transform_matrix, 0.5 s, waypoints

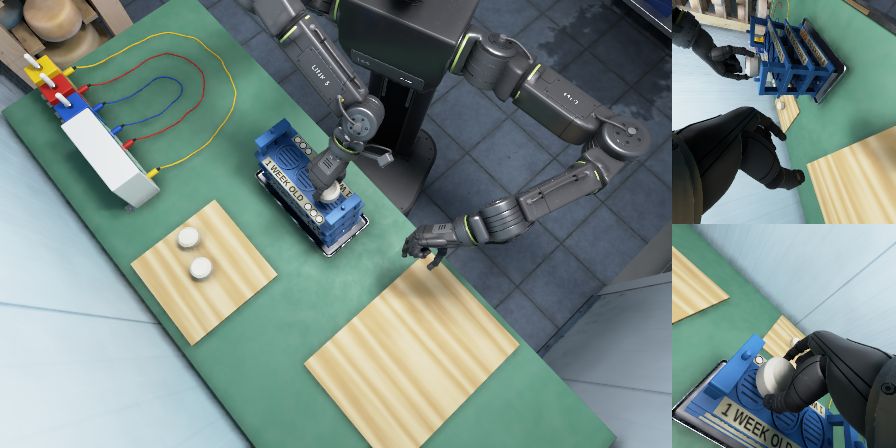R 472 20 232, 0 0 -100, 93 -37 0, 32, tips 13 9 104, 13 71 105, 5 37 54, -8 35 49, -18 34 44. L 518 259 207, 64 1 -76, 0 100 1, 30, tips 13 -10 104, 13 -68 106, 5 -37 62, -8 -34 56, -18 -32 50. Base. Camera 762 177 1123, -25 -11 -96, -45 89 1
right matrix: 0.374 0.928 0.001 0.472 0.928 -0.374 -0.001 0.020 0.000 0.002 -1.000 0.232; gripper: 0.032; thumb: 0.013 0.009 0.104; index: 0.013 0.071 0.105; middle: 0.005 0.037 0.054; ring: -0.008 0.035 0.049; little: -0.018 0.034 0.044
left matrix: -0.764 -0.003 0.645 0.518 0.002 1.000 0.006 0.259 -0.645 0.006 -0.764 0.207; gripper: 0.030; thumb: 0.013 -0.010 0.104; index: 0.013 -0.068 0.106; middle: 0.005 -0.037 0.062; ring: -0.008 -0.034 0.056; little: -0.018 -0.032 0.050
base: 0.000 0.000 0.000

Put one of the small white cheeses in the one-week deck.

right matrix: 0.373 0.928 0.002 0.471 0.928 -0.373 0.000 0.021 0.000 0.001 -1.000 0.185; gripper: 0.018; thumb: 0.013 0.017 0.104; index: 0.013 0.064 0.105; little: -0.017 0.034 0.044
left matrix: -0.769 -0.005 0.639 0.518 -0.004 1.000 0.003 0.258 -0.639 0.000 -0.769 0.207; index: 0.013 -0.069 0.106; little: -0.018 -0.033 0.050
